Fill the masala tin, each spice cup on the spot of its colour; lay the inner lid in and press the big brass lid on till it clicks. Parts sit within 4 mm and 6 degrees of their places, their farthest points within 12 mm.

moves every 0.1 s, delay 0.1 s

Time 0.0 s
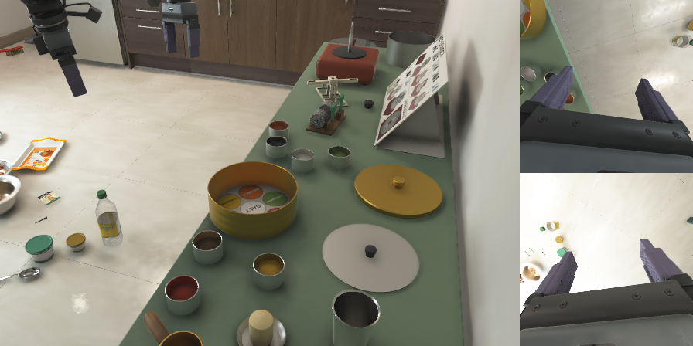C534 R397592478510599510545504411094e327506436 L447596539500599484429511570094e383545611

hold
B501500503
B502501511
B504503522
B506504533
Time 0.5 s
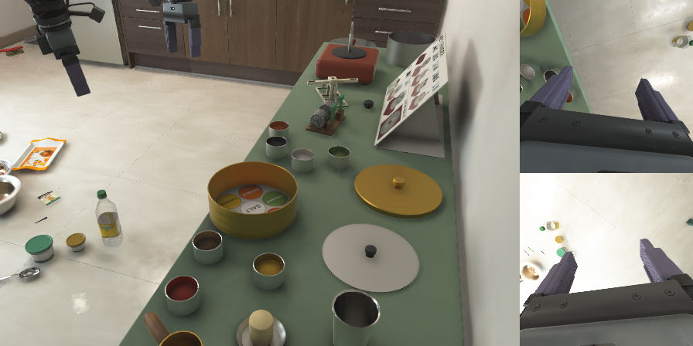C534 R401592480510599510548504412094e333506436 L449596542500599484427511567094e382545612

B507505542
B509506551
B510507559
B511508566
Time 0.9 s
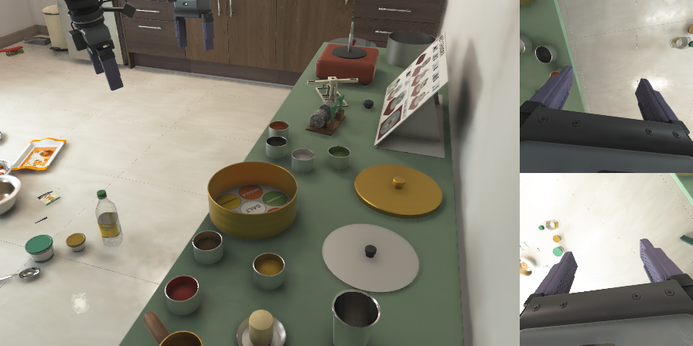C534 R419592490508599512560504420094e358506435 L456596558503599484417511555094e379545617

B512509571
B513510575
B513510577
B513510578
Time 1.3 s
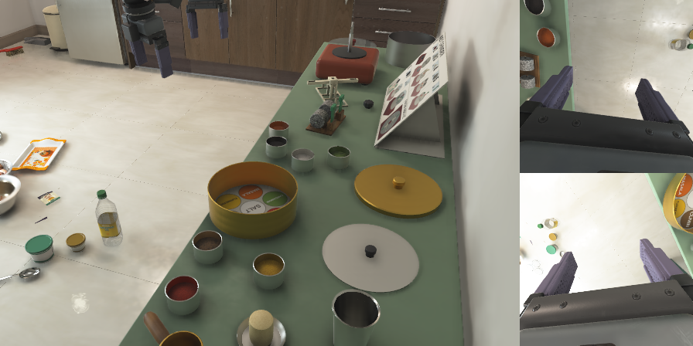C534 R442592509505599513577504436094e395506442 L463596584507599485407511535094e374545624

B513510577
B513509574
B512508570
B511508565
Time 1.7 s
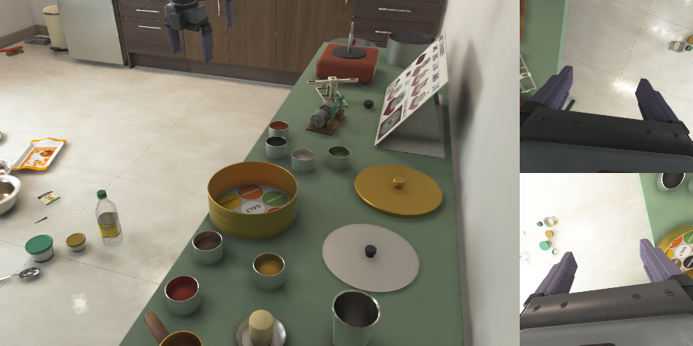C534 R460592533502599514590504456094e429506457 L463596611510599487401511513094e368545629

B510507558
B509506549
B507505541
B505504531
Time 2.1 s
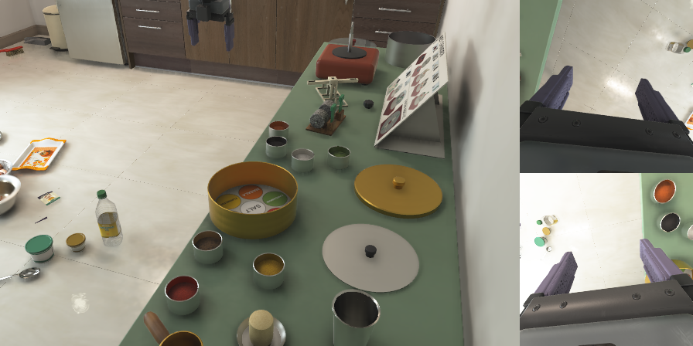C534 R469592553500599514596504472094e450506472 L459596630512599489401511496094e362545632

B504502520
B502501510
hold
hold
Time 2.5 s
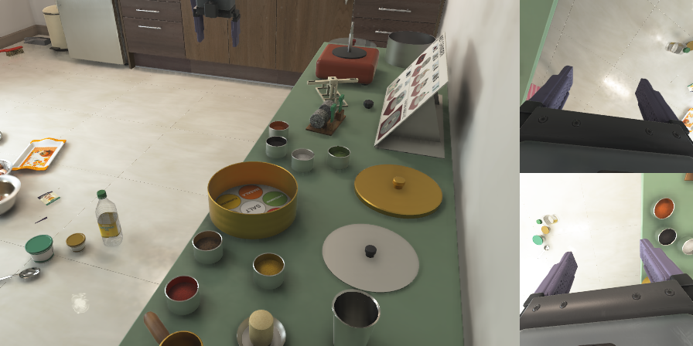C534 R470592556499599514597504474094e455506476 L458596633512599489401511493094e361545633

hold
hold
hold
hold
R502499499500501499485
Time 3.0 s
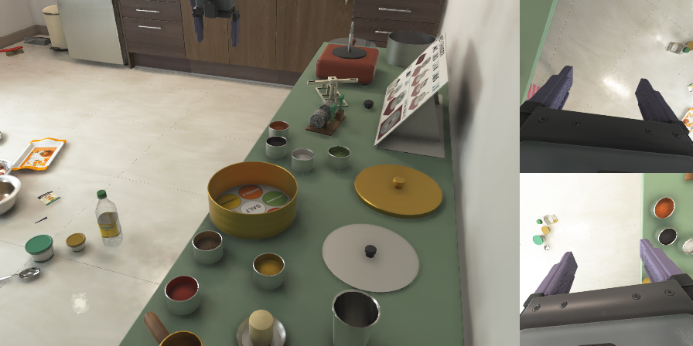C534 R470592556500599514596504474094e455506476 L458596633512599489401511493094e361545633

R505497497501504499500
R511493492501509497500
R517490487502513495500
R521487485503516494500
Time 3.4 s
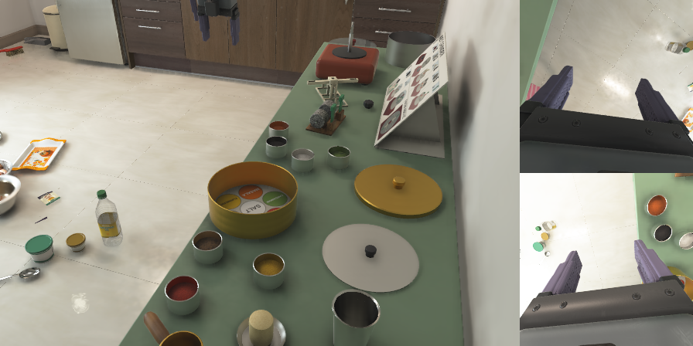C534 R475590553506599516593501462079e455500472 L458596633512599489401511493094e361545633

R523486483502517494500
R524486483502517494500
R523485484503518493500
R523485483503518493500
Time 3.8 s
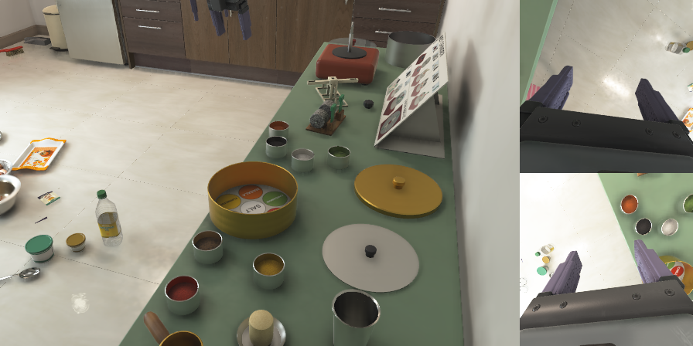C534 R486582544522596516577493436079e456485466 L458596633512599489401511493094e361545633

R523486483503518493500
R524486483503518493500
R523485482503517493500
R523485482502517494500
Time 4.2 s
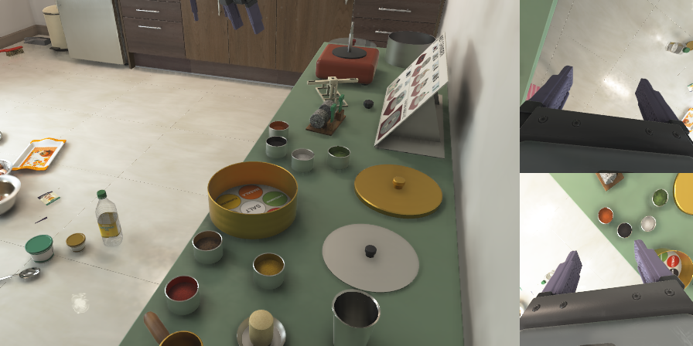C534 R495577537534593513558490419079e462468465 L458596633512599489401511493094e361545633

R523486482502518494500
R523485482503518493500
R523485481503518493500
R523485482502518493500
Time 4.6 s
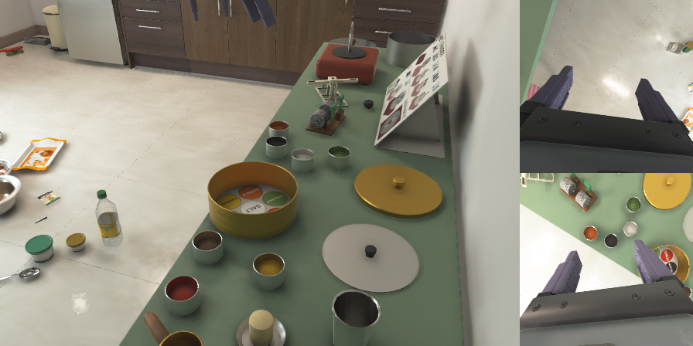C534 R507569528547588505529489405079e466454469 L458596633512599489401511493094e361545633

R522486482502517494500
R522485481502517494500
R522485481502518493500
R522485481503518493500
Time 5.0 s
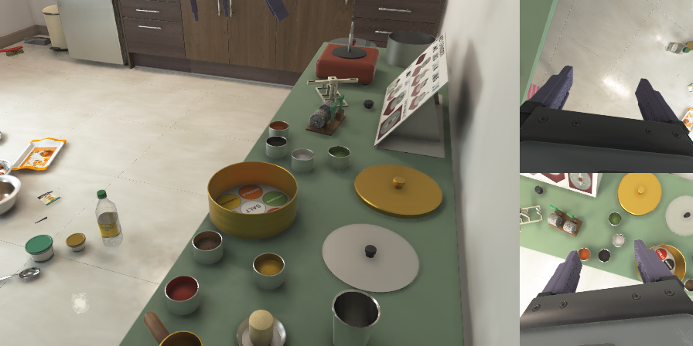C534 R517563520555583494502492400079e467449470 L458596633512599489401511493094e361545633

R522486481503518493500
R522485480502518493500
R521485481502517494500
R520486483502516494500
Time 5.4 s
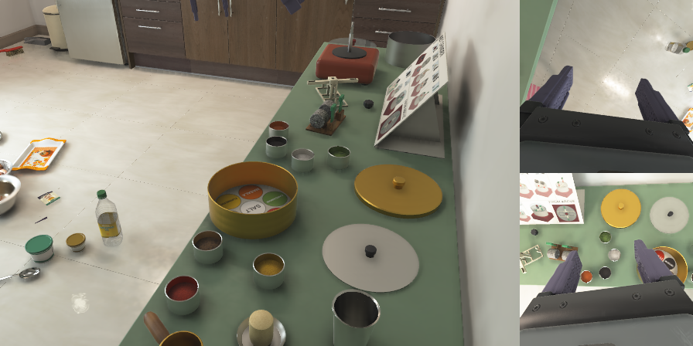C534 R525557513560579483478496403079e466449469 L458596633512599489401511493094e361545633

R517488485502515495500
R512492489501511496500
R506496494500506498500
R502499498
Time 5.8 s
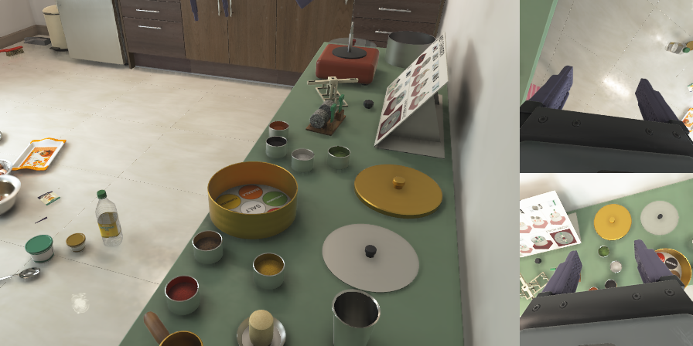C534 R531553508561576475462500408079e465453468 L458596633512599489401511493094e361545633

hold
R500500500
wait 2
R500502500 L500502500
R500505500e502499502 L500505500e500505500
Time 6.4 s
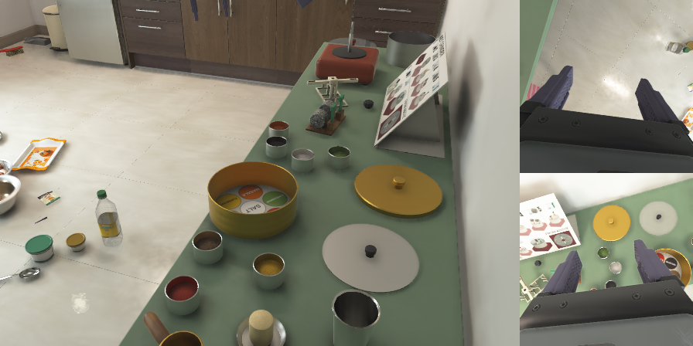C534 R531553508560576475462500408079e465454468 L458596633512599489401511493094e361545633

R500508500e502502502 L500508500e500509500
R500511500e500509501 L500511500e500513500
R500514500e500513500 L500514500e500515500
R500518500e500517500 L500517500e500518500
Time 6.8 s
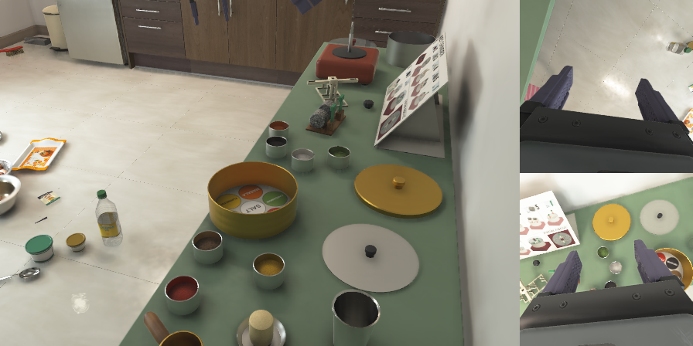C534 R531558508560576475462500408079e466457469 L458601633512599489401511493094e361551633

R500520500e499520499 L500520500e500520500
R500523500e499523499 L500523500e500521500
R500525501e499526499 L500526500e500520500
R500524500e499524499 L500524500e500520500
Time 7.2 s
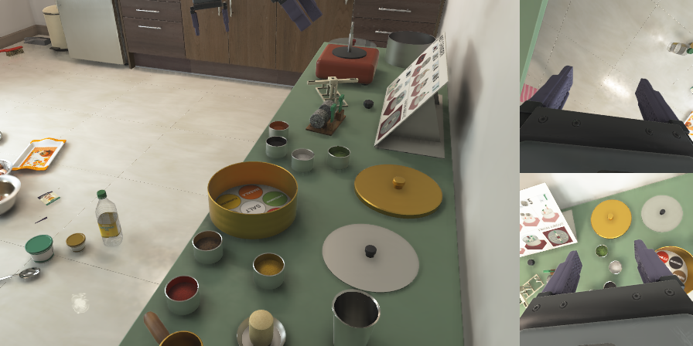C534 R531569508560576475462500408079e466468468 L458611633512599489401511493094e361560633

R500521500e499520500 L500520500e500520500
R500518500e500518500 L500519500e500520500
R500519500e500518500 L500519500e500520500
R500520500e499519500 L500520500e500520500
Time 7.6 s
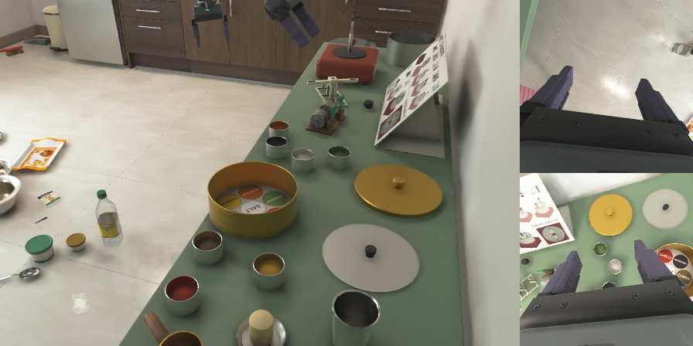C534 R531578508561576475462500408079e466477468 L458620633512599489401511493094e361568632

R500521500e499520499 L500520500e500520500
R500519500e500519500 L500519500e500520500
R500520500e500520500 L500520500e500520500
R500520500e500519500 L500520500e500520500
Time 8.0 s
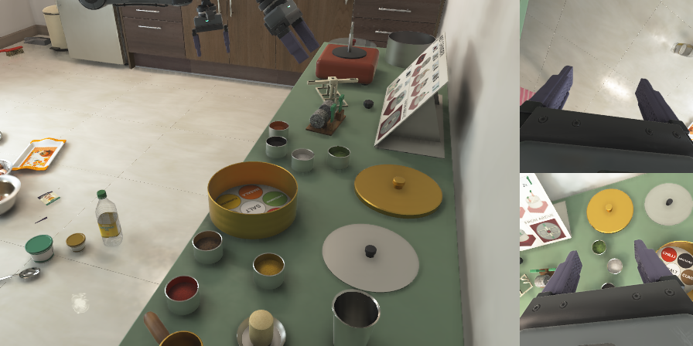C534 R531588508560576475462500408079e466486468 L458631633512599489401511493094e361577633

R500519500e499518500 L500519500e500520500
R501520500e499520499 L500520500e500520500
R500520500e499521499 L500521500e500520500
R500520500e500519500 L500520500e500520500
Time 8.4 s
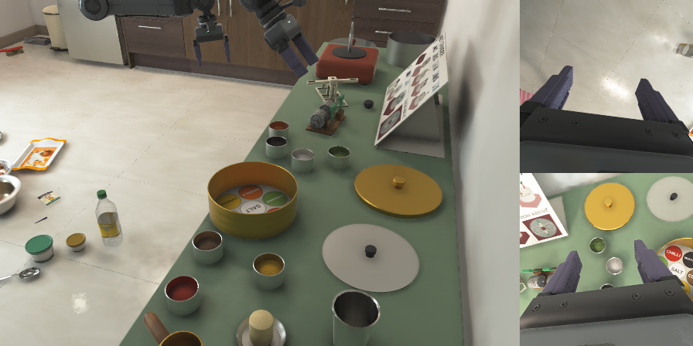C534 R531596508560576475462500408079e465495468 L458638633512599489401511493094e361586633

R500519500e500518500 L500519500e500520500
R500519500e500518500 L500519500e500520500
R500519500e500518500 L500519500e500520500
R500520500e500519500 L500519500e500520500
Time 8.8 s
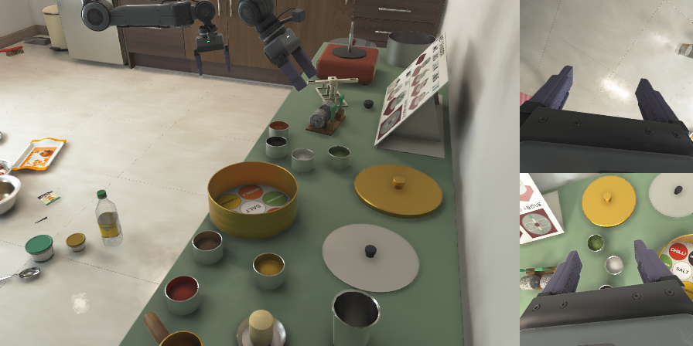C534 R531604508560576475462500408079e466504468 L458647633512599489401511493094e361595633

R500521501e499521499 L500521500e500520500
R500520500e499520499 L500521500e500520500
R500519500e499519500 L500519500e500520500
R500518500e500518500 L500518500e500520500
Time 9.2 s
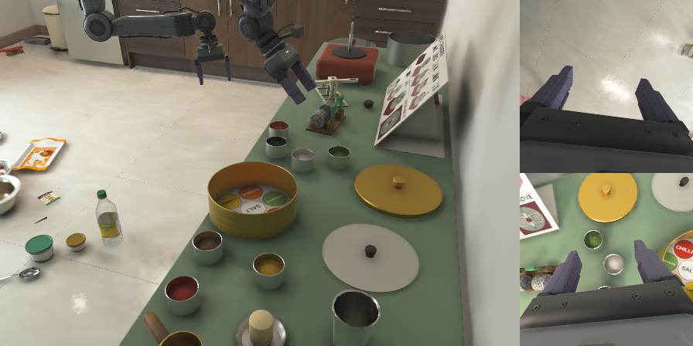C534 R531614508560576475462500408079e465513468 L458657633512599489401511493094e361604633

R500520500e500519500 L500520500e500520500
R500520500e500519500 L500520500e500520500
R500520500e499520500 L500520500e500520500
R500520500e499520500 L500520500e500520500
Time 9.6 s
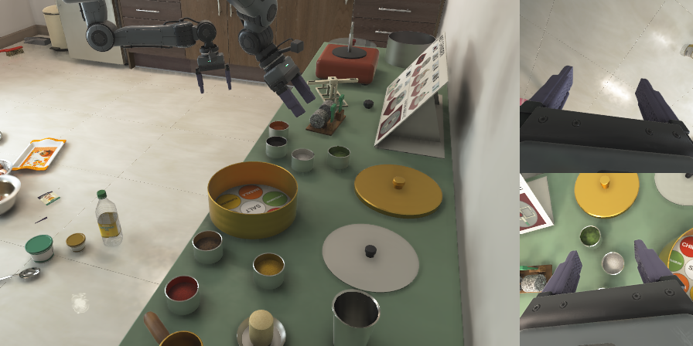C534 R531622508561576475462500408079e466521468 L458665633512599489401511493094e361613633

R500521500e500520500 L500520500e500520500
R500520500e500519500 L500520500e500520500
R500519500e500519500 L500519500e500520500
R500519500e499519500 L500519500e500520500
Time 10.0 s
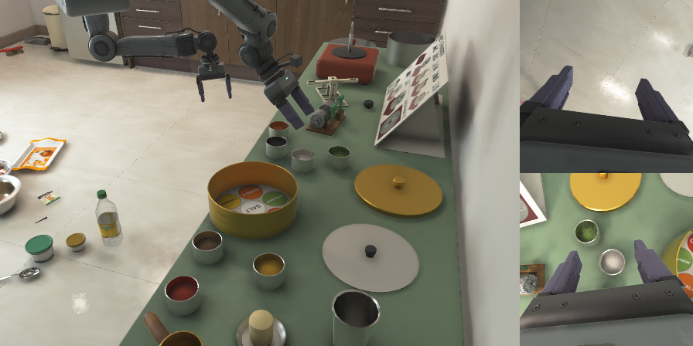C534 R531631508560576475462500408079e466530468 L458674633512599489401511493094e361622633

R500520500e499519500 L500520500e500520500
R500521500e500520500 L500521500e500520500
R500520500e500520500 L500520500e500520500
R500519500e499519500 L500519500e500520500
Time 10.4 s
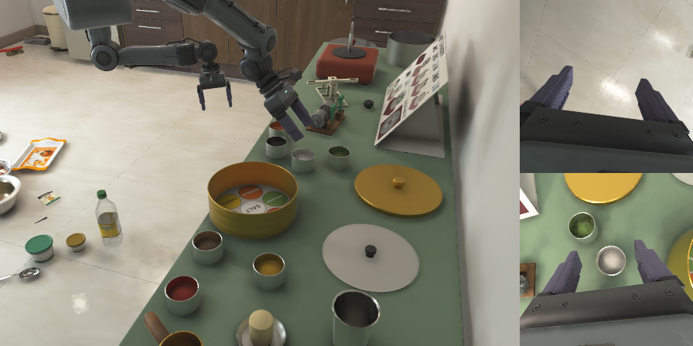C534 R531641508560576475462500408079e466539468 L458684633512599489401511493094e361631633

R500519501e500518500 L500519500e500520500
R500518500e500517500 L500517500e500520500
R500515500e500514501 L500514500e500520500
R500511500e500510501 L500512501e500516500
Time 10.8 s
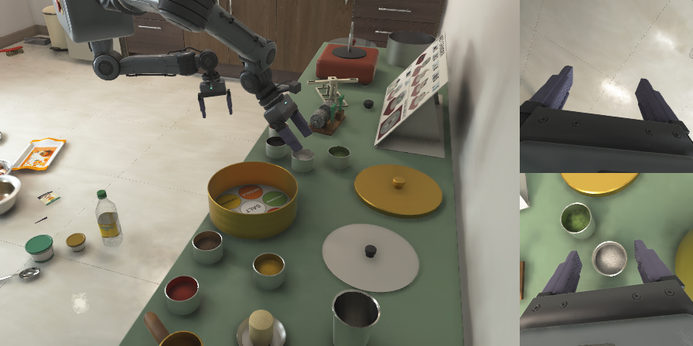C534 R531648508561576475462500408079e466547468 L458691633512599489401511493094e361640633

R500508500 L500509500e500510500
R500504500
R500502500
L500501500
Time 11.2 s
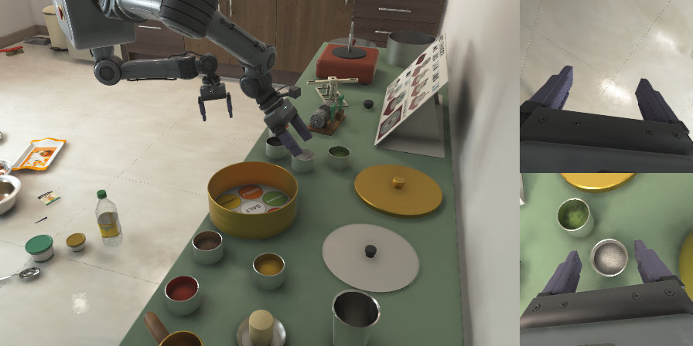C534 R531650508561575475462500408079e466549468 L458692633512599489401511493094e361642633

hold
hold
R503505498
R506510497
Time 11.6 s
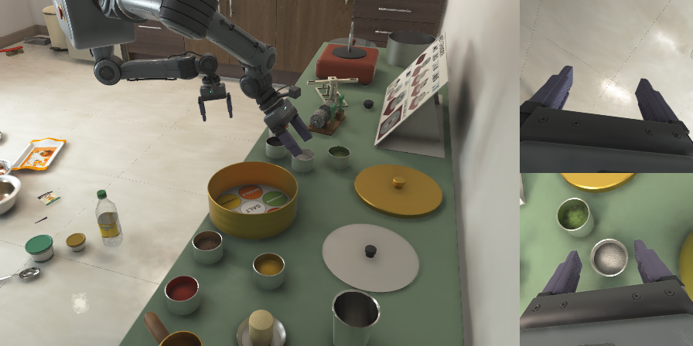C534 R531650507560576475462500408079e466550468 L458692633512599489401511493094e361642633

R504515498
R501517499501500500476
R500512500
R500506500
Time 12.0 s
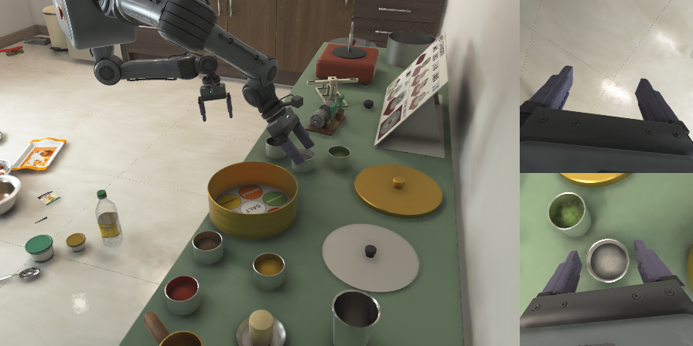C534 R532656507560576475462500408079e464556467 L458692633512599489401511493094e361642633

hold
hold
hold
hold
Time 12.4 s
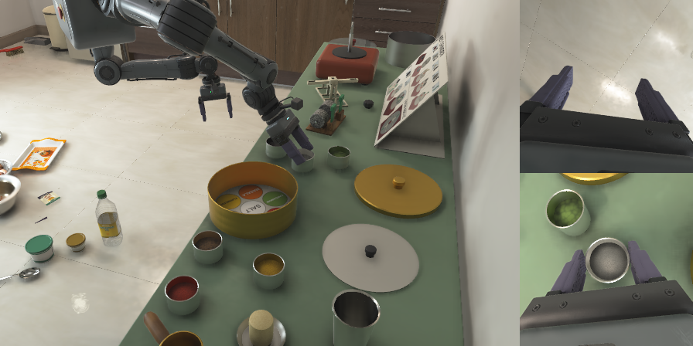C534 R532657507560576475462500408062e464556467 L458692633512599489401511493094e361642633

hold
R501500500500500500492
hold
R500500500
hold
R500498500
R500493500
R500482500
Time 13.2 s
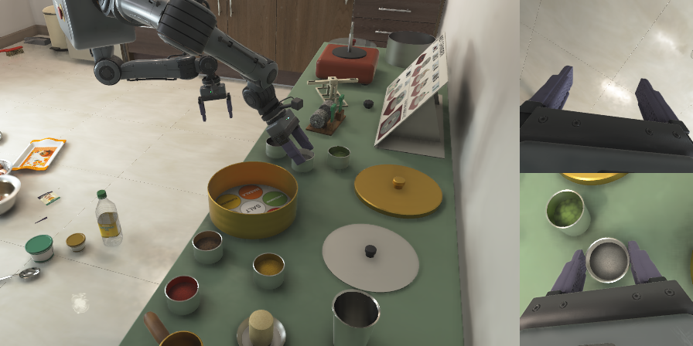C534 R532656507560576475462501408062e465555467 L458692633512599489401511493094e361642633

R500468500
R499459497
R494458490
R487468480
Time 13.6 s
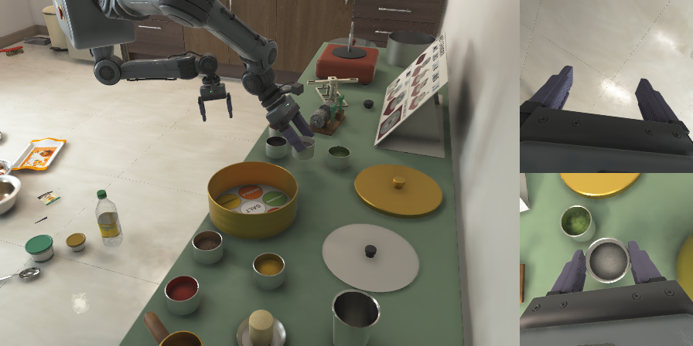C534 R532642506561576476462501408062e465533472 L458692633512599489401511493094e361642633

R479482469500501500500
R473493462500502500500
R470498459499502500500
R470500458499502500500
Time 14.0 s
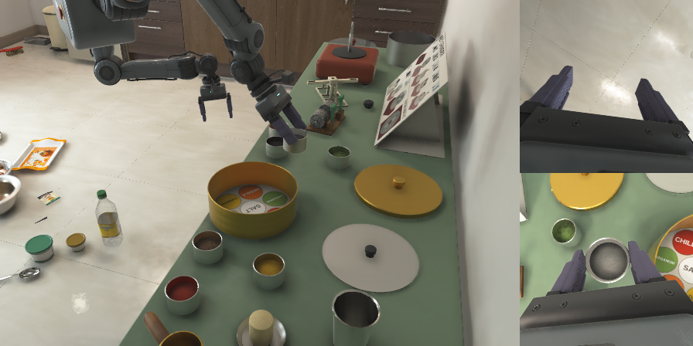C534 R522635492560576474460500408062e455515475 L458692633512599489401511493094e361642633

R471500457500502500500
R471500457
R470500457500501500500
R471500459500502500500
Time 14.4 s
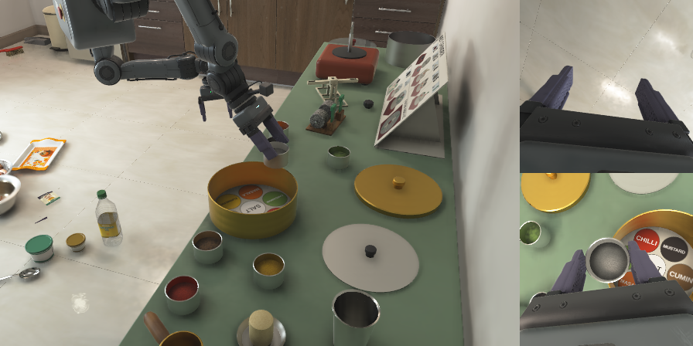C534 R509635473559576473458500409062e447508475 L458692633512599489401511493094e361642633

R474500463500502500500
R481502473
R489505484
R495506493
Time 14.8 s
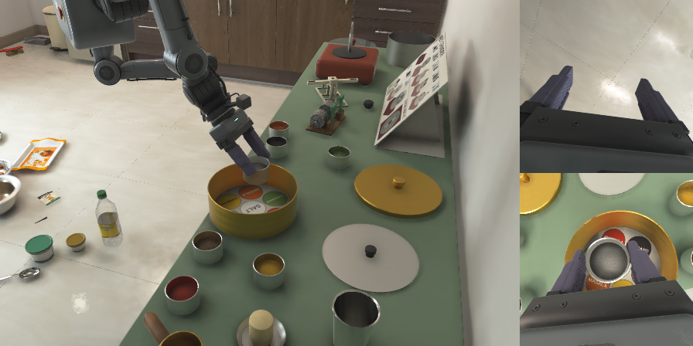C534 R499636458559576472456500410062e444507474 L458692633512599489401511493094e361642633

hold
hold
R500500500
hold
R500502500
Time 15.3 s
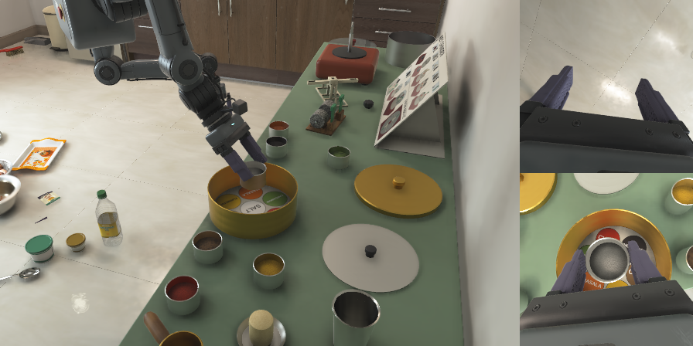C534 R498636458559576471456500410062e444508474 L458692633512599489401511493094e361642633

R500507501
R500515501
R500525500
R500532500
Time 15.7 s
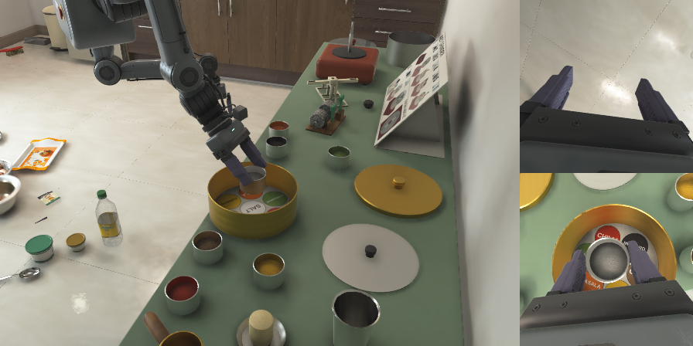C534 R498643458559576472456500410062e447514471 L458692633512599489401511493094e361642633

R500532500
R500526501
R499517500
R500509500500500500510
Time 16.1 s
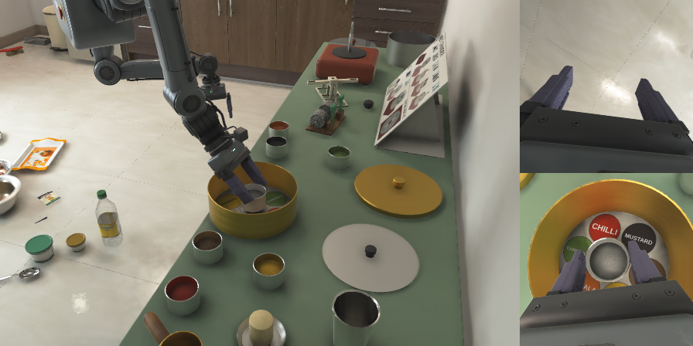C534 R498655458559576471456500410062e451525466 L458692633512599489401511493094e361642633

R500504500500500500506
R500502499
hold
hold
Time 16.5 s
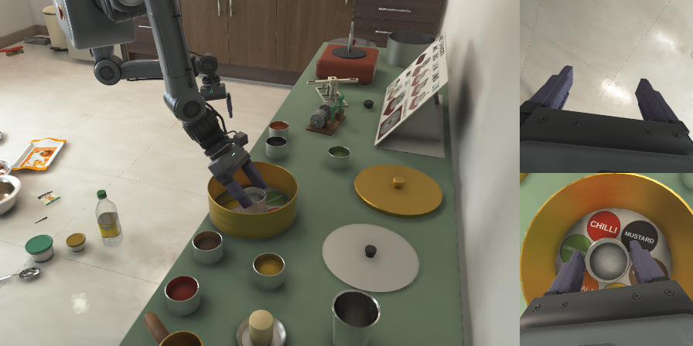C534 R498656458559576471456500410068e451526466 L458692633512599489401511493094e361642633

hold
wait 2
R500493500
R500484500
R500471500
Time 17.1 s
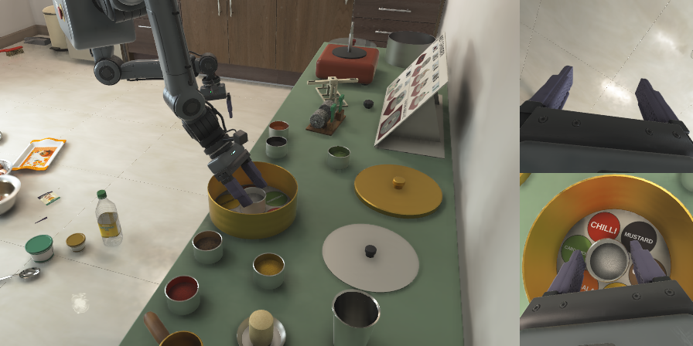C534 R498653458559575471456500410068e450523467 L458692633512599489401511493094e361642633

R500463499500501500510
R497470493500502499500
R493484485499503499500
R486493471498506498500
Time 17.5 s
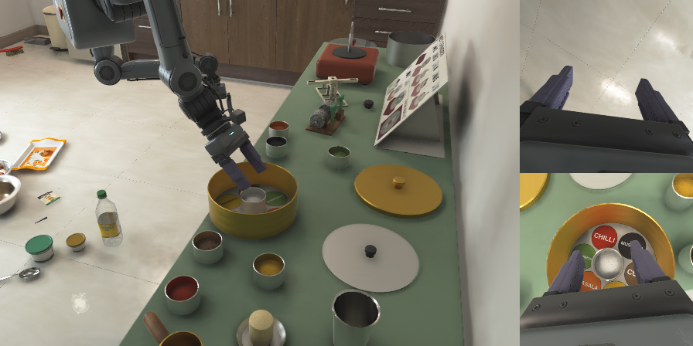C534 R497640455559575469454500411070e445512472 L458692633512599489401511493094e361642633

R479497459497508497500
R476498452497509496500
R475498450497510496500
R475498450496510496500
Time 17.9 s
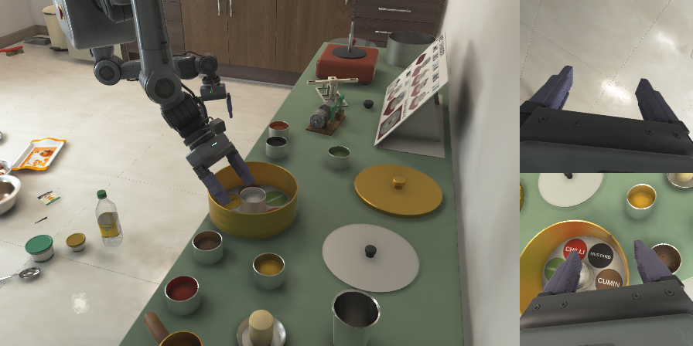C534 R487639435558570458442499419078e444513470 L458692633512599489401511493094e361642633

R475498451496510496500
R475498451497511496500
R474498450497511496500
R474498450496510496500
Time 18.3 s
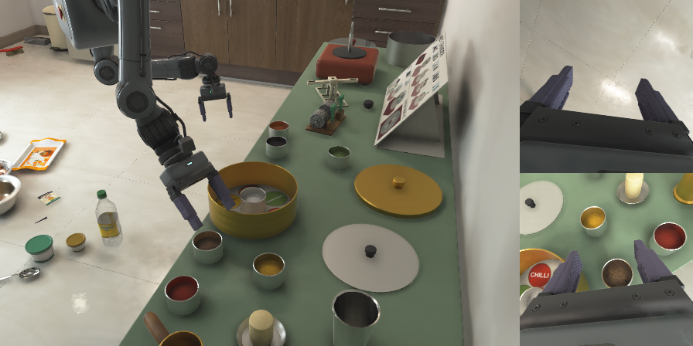C534 R476638412554564446430499429078e444519466 L458692633512599489401511493094e361642633

R475498451496510496500
R477498455497510497500
R479498461497509497500
R486499474497506498500
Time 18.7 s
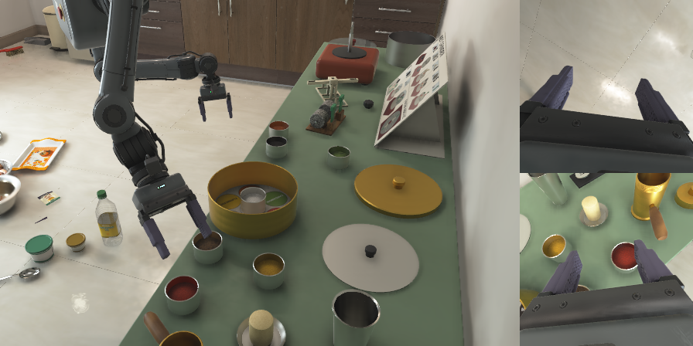C534 R464637391548558435420500441078e444525463 L458692633512599489401511493094e361642633

R493500487
R497500495
R500500499500501500500
hold
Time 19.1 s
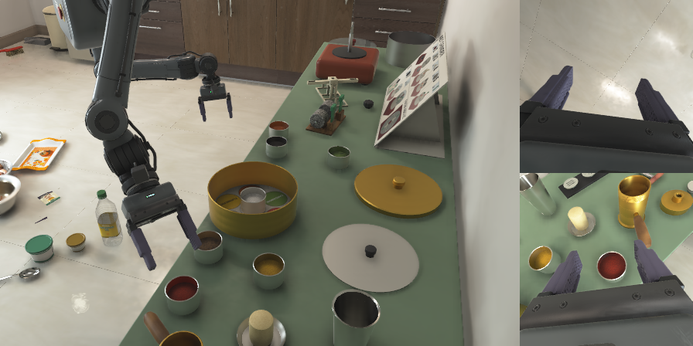C534 R463638389548558433419500442078e444527462 L458692633512599489401511493094e361642633

hold
L500501500
R500505500e499505500 L500505500e500506500
R500513500e499514500 L500513500e500514500
R499520500e500520500 L500520500e500520500
